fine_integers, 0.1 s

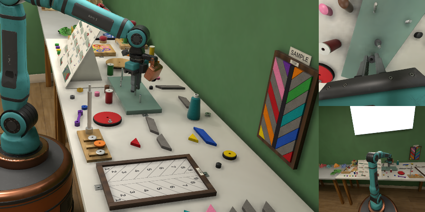R 448 -382 58, 0 0 -100, 94 33 0, 18. Base. Camera -451 -1692 690, 57 72 -41, 80 -59 8
44793,-38199,5803,18148,25619,-11,1830,0,0,0

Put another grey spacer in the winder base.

44821,-38130,3761,18199,25676,-5,0,11,12,2
